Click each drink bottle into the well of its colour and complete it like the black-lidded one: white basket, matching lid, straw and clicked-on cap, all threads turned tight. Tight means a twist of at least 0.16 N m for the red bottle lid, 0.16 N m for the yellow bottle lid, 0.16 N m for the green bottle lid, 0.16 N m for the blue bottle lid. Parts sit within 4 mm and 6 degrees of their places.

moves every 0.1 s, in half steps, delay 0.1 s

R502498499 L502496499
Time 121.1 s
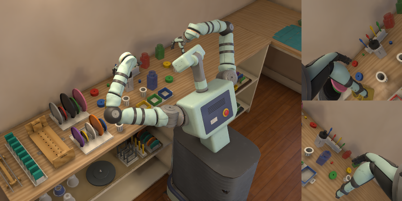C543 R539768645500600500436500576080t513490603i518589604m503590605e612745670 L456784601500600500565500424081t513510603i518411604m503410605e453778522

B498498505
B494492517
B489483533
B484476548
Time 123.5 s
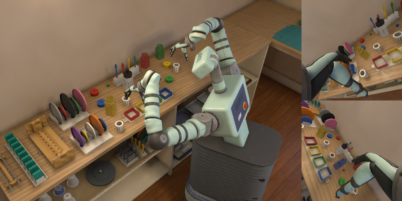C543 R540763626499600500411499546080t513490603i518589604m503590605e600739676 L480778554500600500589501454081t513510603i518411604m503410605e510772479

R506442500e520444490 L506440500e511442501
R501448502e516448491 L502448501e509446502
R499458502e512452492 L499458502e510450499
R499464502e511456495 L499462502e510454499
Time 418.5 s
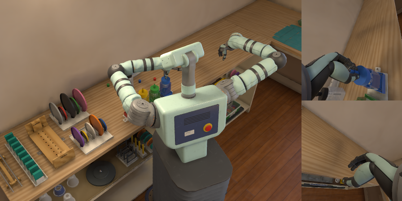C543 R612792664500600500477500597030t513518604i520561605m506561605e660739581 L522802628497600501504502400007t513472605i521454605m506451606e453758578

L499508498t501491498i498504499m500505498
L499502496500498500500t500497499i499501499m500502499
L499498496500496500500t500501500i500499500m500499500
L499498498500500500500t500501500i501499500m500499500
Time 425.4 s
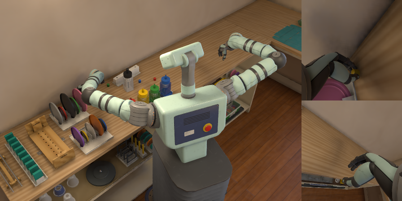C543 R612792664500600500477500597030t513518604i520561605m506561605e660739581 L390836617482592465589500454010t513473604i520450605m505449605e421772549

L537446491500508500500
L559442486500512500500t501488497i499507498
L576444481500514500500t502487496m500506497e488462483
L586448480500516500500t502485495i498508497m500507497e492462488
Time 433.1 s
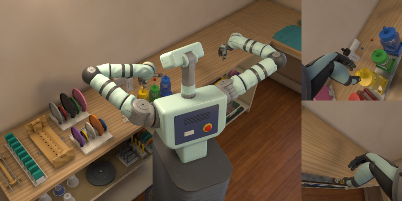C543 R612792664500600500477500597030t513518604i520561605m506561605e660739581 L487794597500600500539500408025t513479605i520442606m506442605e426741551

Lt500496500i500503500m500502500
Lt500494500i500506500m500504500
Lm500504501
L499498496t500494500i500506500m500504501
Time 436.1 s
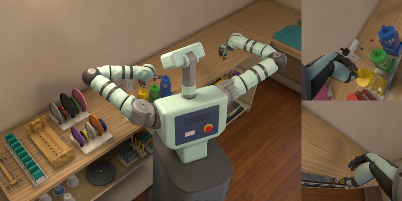C543 R612791664500600500477500597030t513518604i520561605m506561605e660740582 L488797597499600501539502408003t513469604i520455605m505451603e426743552

L497502497t501496499i499500499m500501501
L498480499t500505500i501492500m500495501
L492460502t500515501i500485501m500487501
L477460515500504500500t500516501i500484501m500487501e485498479
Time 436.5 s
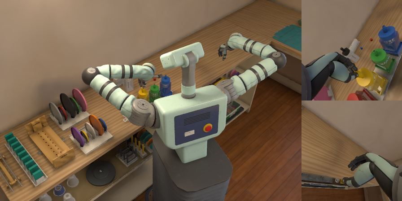C543 R612792665500600500477500597030t513518604i520561605m506561605e660740581 L487794598500600500539500408007t513469604i520451605m505449604e426740550

L463476528500508500500e475524474
L443498546502510499500
L427514564502512499500
L420524568500512500500
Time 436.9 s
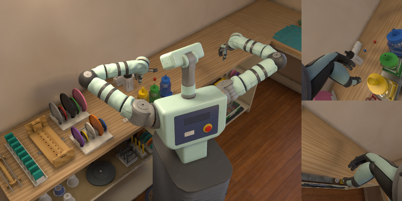C543 R612791664500600500477500597030t513518604i520561605m506561605e660740581 L478791606500600500533500406033t513483604i520438606m505438605e420747544

L420528568500514500500
L422530567502514499500
L424530567502512501500
L424532567502512501500
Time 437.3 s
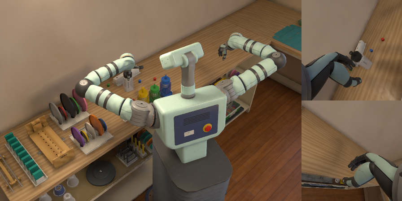C543 R612791664500600500477500597030t513518604i520561605m506561605e660740581 L460797622500600499523499403033t513484604i520438606m505438605e417757542

L424536567502514501500
L426540566502514499500
L427546564502512499500
L431554561502510501500
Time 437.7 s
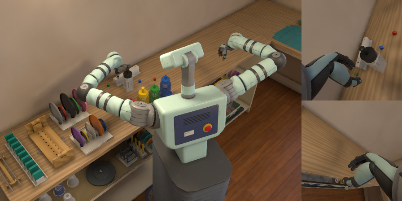C543 R612791664500600500477500597030t513518604i520561605m506561605e660740581 L444805637501600499513499401033t513484604i520438606m505438605e419765546

L436560557502510501500
L447566547502510501500
L461568537502508501500
L475562522
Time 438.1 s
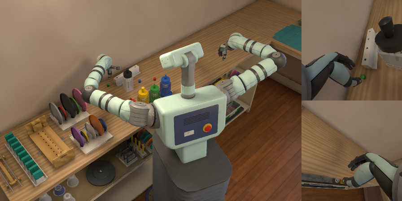C543 R612791664500600500477500597030t513518604i520561605m506561605e660740581 L431819649500600499506499400033t513484604i520437606m505438605e424775553

L486552510
L495536504
L500520500
L499508498
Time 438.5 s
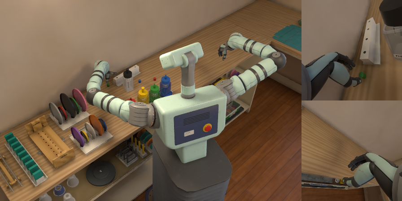C543 R612791664500600500477500597030t513518604i520561605m506561605e660740581 L428830652500600500505500400033t513484604i520437606m505438605e426780555

hold
L501498498
L501498498500502500500
hold
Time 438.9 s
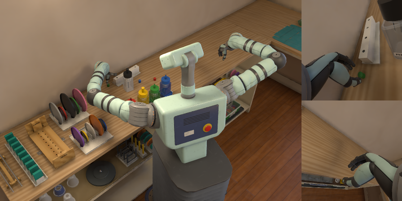C543 R612792664500600500477500597030t513518604i520561605m506561605e660740581 L428831652500600500504500400033t513484604i520438606m505438605e426780555

hold
L501504498
L501514498
L501524498
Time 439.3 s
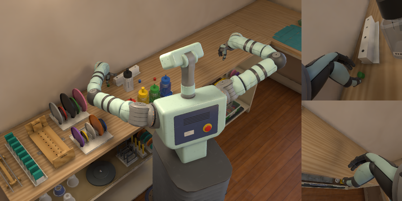C543 R612792664500600500477500597030t513518604i520561605m506561605e660740581 L428832652500600500504500400033t513484604i520438606m505438605e427781555

L499528498t500497500i500503500m500503500
L499522498t500495500i500506500m500505500
L501512498t500495500m500505500
L501504496t500495500i500506500m500505500
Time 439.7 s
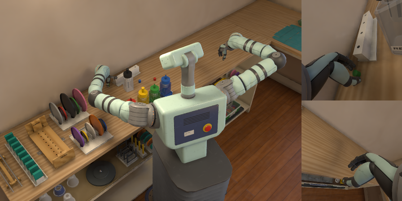C543 R612792664500600500477500597030t513518604i520561605m506561605e660740581 L428838652500600500504500400025t513480604i520442606m505442605e428784555

Lt500496500i500506500m500505500
Lt500496500i500506500m500505500
Lt500496500i500506500m500505500
Lt500496500i500506500m500505500
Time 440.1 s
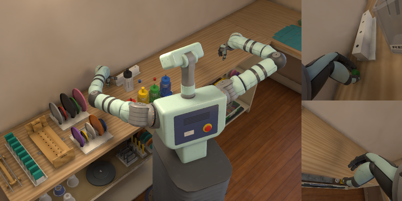C543 R612792664500600500477500597030t513518604i520561605m506561605e660740581 L428838652500600500504500400015t513475605i520449606m505448605e428784555

Lt500498500i500507500m500505500
Li500503499m500501499
L499498498t500492498i499504498m500503498
Lt501485495i499505497m500505497
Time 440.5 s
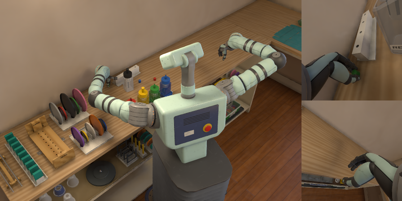C543 R612792664500600500477500597030t513518604i520561605m506561605e660740581 L428838652500600500504500400012t513476605i520452606m505450605e428784555

Lt502481494i498508497m500507497
L501494498t502483494
L501486498i498509497m499508497
L499472496t502485495
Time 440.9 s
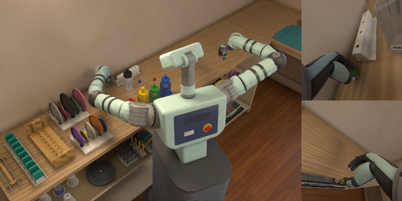C543 R612792664500600500477500597030t513518604i520561605m506561605e660740581 L428837652500600500504500400009t513472604i520452606m506450605e428783555

L501450496e496472499
L505428494
L512408490500502500500
L519402486500506500500
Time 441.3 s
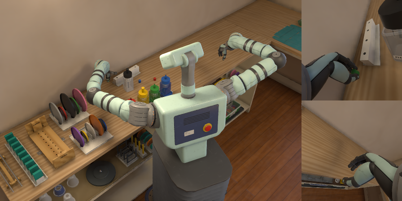C543 R612792664500600500477500597030t513518604i520561605m506561605e660739581 L429823651499600500503500400009t513473604i520452606m505450605e425776554

L530400483499508498500
L543404477499510498500
L554412471500514500500
L565422466500518500500
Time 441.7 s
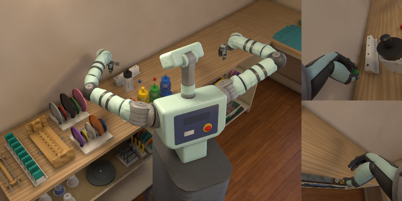C543 R612792664500600500477500597030t513518604i520561605m506561605e660739581 L438802647500600501495501400009t513473604i520452606m505450605e422766551

L576436460499520498500
L583448456499522498500
L586460453498524499500
L591472454498524499500
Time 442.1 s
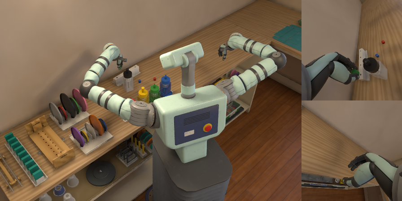C543 R612792664500600500477500597030t513518604i520561605m506561605e660739581 L456791638500600500479500402009t513473604i520452606m505450605e421760549

L594480453499524498500e503484503
L596484450499526498500
L595490448499526498500
L596494450499526498500
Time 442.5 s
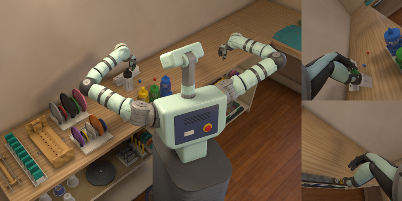C543 R612792664500600500477500597030t513518604i520561605m506561605e660739581 L477788627499600501462500408009t513473604i520452606m505450605e421757549

L594498453498526499500
L594504453498524499500
L585512456499522498500
L572520462500520500500
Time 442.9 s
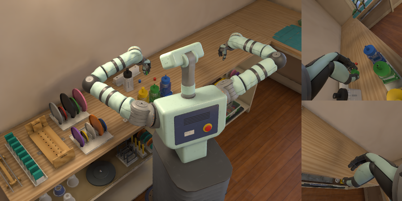C543 R612792664500600500477500597030t513518604i520561605m506561605e660739581 L496789618500600500446500416009t513473604i520452606m505450605e425757555

L553530469500514500500
L533534479499510498500
L515526489
L505516494
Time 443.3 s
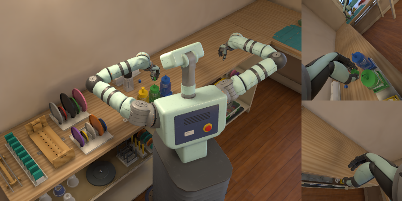C543 R612792664500600500477500597030t513518604i520561605m506561605e660739581 L505796613500600500439500421009t513473604i520452606m505450605e427761558

L501508496
hold
hold
hold
hold
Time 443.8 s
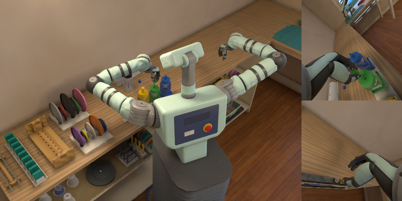C543 R612792664500600500477500597030t513518604i520561605m506561605e660739581 L505798613500600500439500421009t513473604i520452606m505450605e427762558

hold
L498498499
hold
L498496499
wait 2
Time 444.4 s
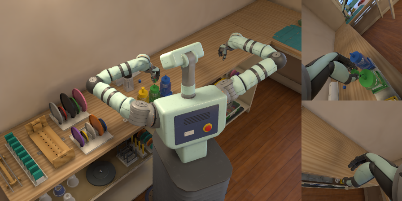C543 R612792664500600500477500597030t513518604i520561605m506561605e660739581 L505798613500600500439500421009t513473604i520452606m505450605e427762558

L498500492510500497500
L497504489518500497500
L495506485524500495500
L495508483527500494500
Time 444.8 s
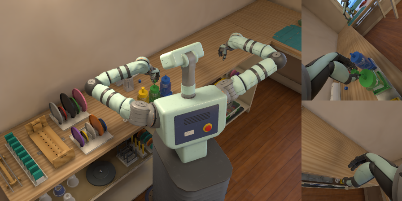C543 R612792664500600500477500597030t513518604i520561605m506561605e660739581 L505799612502599511439510421009t513473604i520452606m505450605e424766554

L495508485525502494500
L497504489521502494500
L498506494511500497500i498510496
L501506502
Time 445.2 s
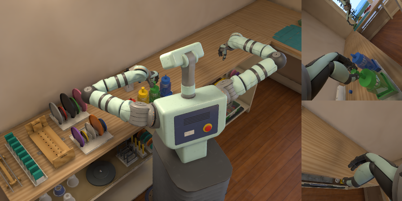C543 R612792664500600500477500597030t513518604i520561605m506561605e660740581 L504800611506596526440524424009t513473604i521452606m505450605e421772549

L501506504
L501504504
L501502502
L498502501498500501500
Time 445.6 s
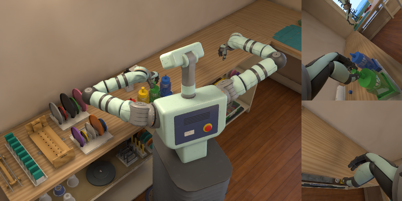C543 R612792664500600500477500597030t513518604i520561605m506561605e660739581 L504802612506596526440524424009t513473604i521453605m505451605e422774550

L499500502485500500500
L500498506473500502500
L500498506468500504500
L501498504470500503500
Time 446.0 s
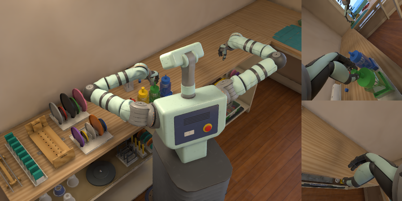C543 R612792664500600500477500597030t513518604i520561605m506561605e660739581 L504803613505599509439510421009t513473604i521453605m505451605e424768554

L500498500482500501500
L499500496494500500500
hold
hold
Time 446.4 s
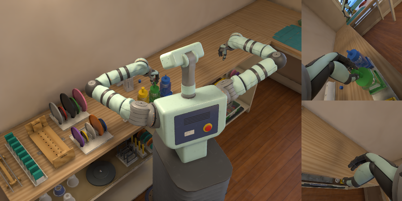C543 R612792664500600500477500597030t513518604i520561605m506561605e660739581 L504803613504600500439503421009t513473604i521453605m505451605e425767556

hold
hold
L499500496
L499502496
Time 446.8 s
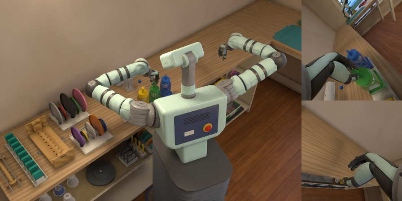C543 R612792664500600500477500597030t513518604i520561605m506561605e660739581 L504803613504600500439503421009t513473604i521453605m505451605e425767556

L499504496
L499504498t502488496i497507497m500506497
Lt501496499i499502499m500502499
Lt500501500i500499500m500499500
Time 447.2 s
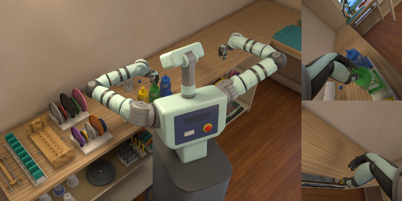C543 R612792664500600500477500597030t513518604i520561605m506561605e660739581 L505804613504600501439503421009t513473604i520452605m505451605e425767556

Lt500501500i501499500m500498500
Lt500501500i501498500m500498500
Lt500502500i500498500m500497500
Lt500505500i500493500m500494500
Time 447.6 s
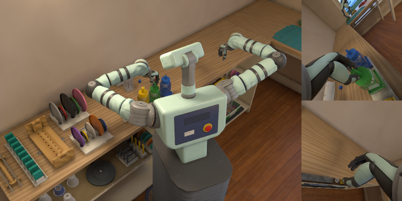C543 R612792664500600500477500597030t513518604i520561605m506561605e660740581 L504805613504600500439503421014t513475604i521450605m505448605e425768556

Lt500506500i499492500m500494500
L499496496t500503500
hold
L499494498
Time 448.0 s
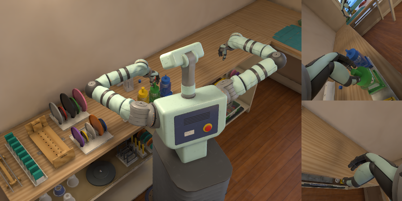C543 R612792664500600500477500597030t513518604i520561605m506561605e660739581 L504805613504600500439503421025t513480604i520442605m505443605e425768556

L499482498
L499470496
L499472496499500504500
L499482498500500508500
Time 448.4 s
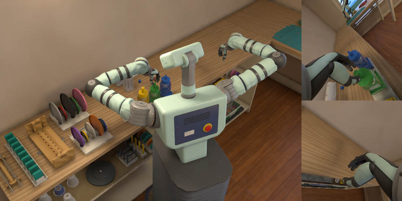C543 R612792664500600500477500597030t513518604i520561605m506561605e660739581 L504800613503600500439502421025t513480604i520442605m505442605e426764556

L499490498500500506500
hold
hold
Lt500497500i500503500m501502500
Lt500495500i500505500m501504500
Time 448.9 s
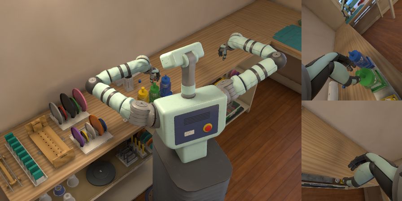C543 R612792664500600500477500597030t513518604i520561605m506561605e660739581 L504799613500600500439500421025t513480604i520442605m505442605e426762557

Lt500495500i500506500m500504500
Lt500495500i500506500m500505500
Lt500496500i500506500m500505500
Lt500496500i500505500m500505500
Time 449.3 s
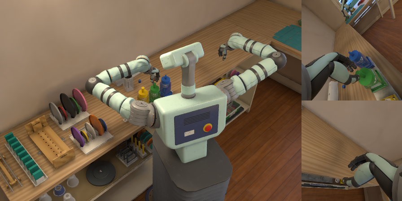C543 R612792664500600500477500597030t513518604i520561605m506561605e660739581 L504799613500600500439500421013t513474604i520449606m505447605e426762557

Lt500496500m500505500
Lt500499500m499500500
Lt500495499i499503499m500502499
Lt500498500i500501500m500501500
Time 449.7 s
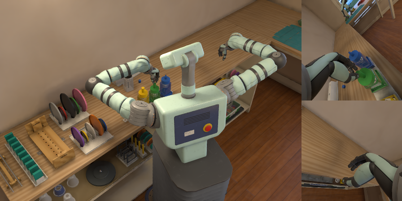C543 R612792664500600500477500597030t513518604i520561605m506561605e660739581 L504799613500600500439500421006t513471604i520453606m505451605e426762557

Lt500496499i499502499m500502499
L499502496t501492497i499504498m500504498
L499506496t500500501i500499500m500500501
L499508498t499502501m500499501
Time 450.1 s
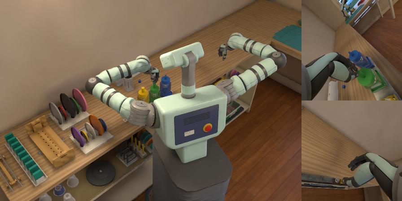C543 R612792664500600500477500597030t513518604i520561605m506561605e660739581 L504800613500600500439500421000t513465603i519456604m505455604e426763557

L499512498
L499516498t499503501m500499501
L499522498t500504501
L498524499t500504501m500498501
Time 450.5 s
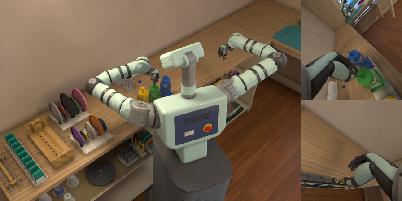C543 R612791664500600500477500597030t513518604i520561605m506561605e660740581 L505801613500600501439501421001t513467604i520453605m505454604e426764557

L498528499m501498502
Lm501498502
L498528499t500503501
Lt501496499i499503499m500501500
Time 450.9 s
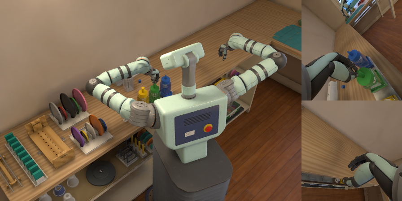C543 R612792664500600500477500597030t513518604i520561605m506561605e660740582 L504801613500600501439501421001t513467603i520454605m505454604e427764557

hold
hold
R488500502t500498500i500502500m500502500 L498518499t500497499i500501499m500500501
R475504501500498500500 L498504499t500502500i500497500m500497501
R456508501500494500500 L495478497t500507501i501494500m500494501
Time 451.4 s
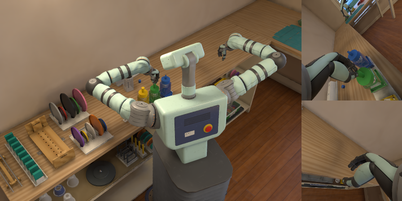C543 R610793664500600500476500597033t513517604i520562605m506562605e660741583 L504801613500600500439500421000t513466603i519454604m505453604e427764557

R439514500500492500500 L489452493499496498500t500509501i501492501m500493501
R422518497500488500500 L468436485502490499500t500507501
R409522496500486500500 L445438477500482500500
R403524498502486499500e464534567 L422446471500476500500
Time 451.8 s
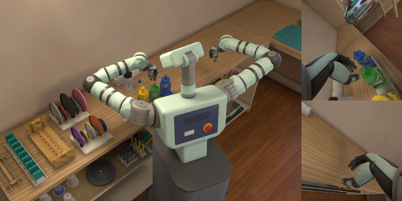C543 R593797665500600500468500595034t513516604i520563605m506563605e656747593 L498790611500600500445500416015t513475604i520446605m505447605e423755551

R402526500502488499500 L410452471500474500500
R400526501500488500500 L403458471500472500500
R402528500501486502500 L403460471500470500500
R404528500501486502500 L405460468498470501500
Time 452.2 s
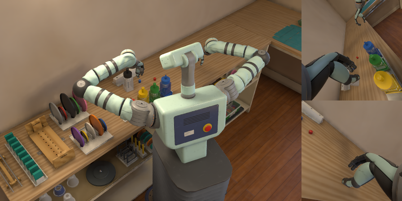C543 R572804666500600500459500591034t513516604i520563605m506563605e646754607 L477781605500600501464501407016t513475604i520446605m505446605e415748532

R406528499500486500500 L405462468498470501500
R406526501500486500500 L405462468500470500500
R404526500501488502500 L403462469500470500500
R404526500502488501500 L403464471498470501500
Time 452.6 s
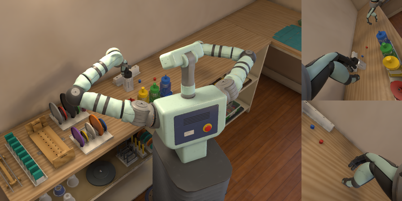C543 R550810666500600499450501587034t513516604i520563605m506563605e632762619 L456773598501600501486501401016t513475604i520446605m505446605e413744513

R404528502502486501500 L405464470499470502500
R404528502500486500500 L405462470501470502500
R406528501500486500500 L407460470500470500500
R406528501501488502500 L407462468498470501500
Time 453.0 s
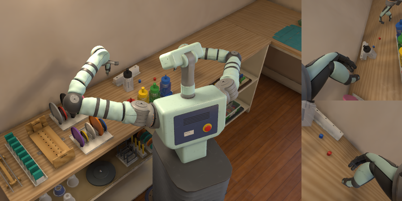C543 R529817667501600499441501581034t513516604i520563605m506563605e614770626 L435765592501600500509500400016t513475604i520446605m505446605e415741500

R409530502502488501500 L405462468499470502500
R421532501502488501500 L405462470501470502500
R434534501501490502500 L408464471501470502500
R450532500501494502500e445518498 L414470472501470502500
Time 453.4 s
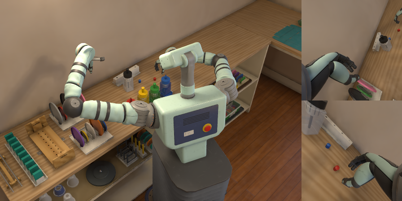C543 R510825667501600499434501575034t513516604i520563605m506563605e597776627 L413757585501600500532500405016t513475604i520446605m505446605e416739494

R467530502502496501500 L424478475501474502500
R484522501502496501500 L439490479499480502500
R496516499 L453500483498484501500
R502506499 L472506490500490500500
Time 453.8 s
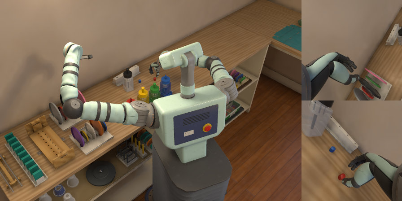C543 R505830668500600500432500574034t513516604i520563605m506563605e591778627 L398755581501600500547500412016t513475604i520446605m505446605e417739491

L488510495501494502500
hold
hold
hold
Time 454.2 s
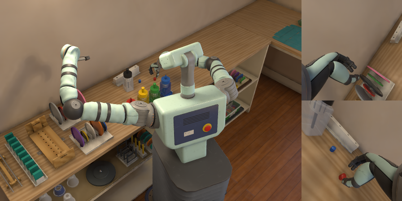C543 R505830668500600500432500574034t513516604i520563605m506563605e591779627 L396757580500600500549500413016t513475604i520446605m505446605e417739491

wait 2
R504498499 L506496500
L508496500
R504496499
R504496499
